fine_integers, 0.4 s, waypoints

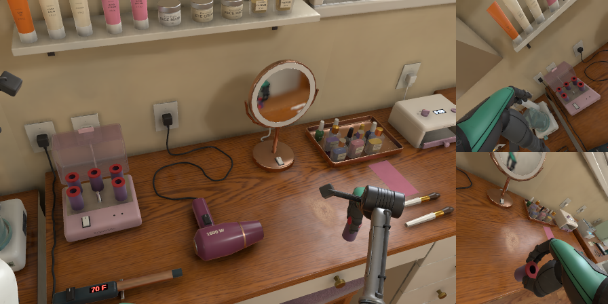R 334 -760 874, 0 -1 -100, 81 -59 1, 26, tips 15 25 124, 24 64 126, 6 67 125, -10 41 56, -22 41 51. L 495 -47 1150, 0 0 -100, -100 0 0, 96, tips 15 12 123, 21 -106 124, 4 -106 125, -13 -107 122, -28 -104 102. Camera -132 -250 1627, 70 -27 -67, -33 -94 4
33373,-76050,87417,27918,14165,-10,2563,1532,2515,12427,2371,6447,12557,649,6710,12549,-1025,4119,5642,-2168,4099,5141,49515,-4718,115013,22215,-22212,3,9600,1508,1199,12309,2108,-10568,12423,399,-10622,12529,-1253,-10688,12155,-2814,-10439,10221

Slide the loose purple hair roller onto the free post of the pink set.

34024,-74159,90417,27926,14324,36,1137,1732,3918,12128,2270,5795,12381,639,6022,12333,-995,4246,5589,-2148,4152,5089,49507,-4689,115032,22213,-22212,8,9600,1508,1199,12309,2108,-10568,12423,399,-10622,12529,-1253,-10688,12155,-2814,-10439,10221
